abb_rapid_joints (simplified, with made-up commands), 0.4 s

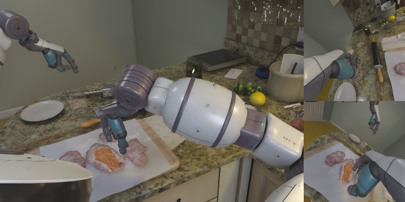R joints 132 37 -67 124 -95 80 -140, 584 47 148, 0 1 -100, 64 76 1, 55, tips 22 20 153, 30 96 154, 6 96 155. L joints 141 59 -72 87 86 -86 14, 814 390 244, -2 2 -100, -97 25 2, 0, tips 44 -96 117, 40 -136 150, 7 -49 80. Torso joints 268. Camera -8 -280 636, 83 29 -47, 29 -95 -6
T_ROB_R: MoveAbsJ [132.3,36.9,-67.3,124.2,-94.9,79.6,-140.3], v10, fine, tool0;
T_ROB_R: g_MoveTo 55.2;
T_ROB_R: Set_thumb [21.6,20.4,153.4];
T_ROB_R: Set_index [30.0,95.8,154.4];
T_ROB_R: Set_middle [6.1,96.2,154.7];
T_ROB_L: MoveAbsJ [140.6,58.5,-71.6,86.9,86.2,-86.2,13.9], v10, fine, tool0;
T_ROB_L: g_MoveTo 0.0;
T_ROB_L: Set_thumb [44.1,-95.5,117.4];
T_ROB_L: Set_index [40.3,-136.1,149.6];
T_ROB_L: Set_middle [7.4,-49.4,80.0];
Set_torso [267.5];

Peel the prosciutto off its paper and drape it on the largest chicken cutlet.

T_ROB_R: MoveAbsJ [136.9,37.9,-64.4,122.8,-88.4,82.4,-141.2], v150, fine, tool0;
T_ROB_R: g_MoveTo 55.0;
T_ROB_R: Set_thumb [21.7,21.2,153.6];
T_ROB_R: Set_index [29.3,95.3,154.5];
T_ROB_R: Set_middle [6.3,96.1,153.9];
T_ROB_L: MoveAbsJ [140.7,58.4,-71.5,86.7,86.2,-86.3,13.8], v10, fine, tool0;
T_ROB_L: Set_thumb [44.1,-95.7,117.2];
T_ROB_L: Set_index [40.1,-135.8,150.1];
T_ROB_L: Set_middle [7.3,-49.5,79.9];
Set_torso [266.3];
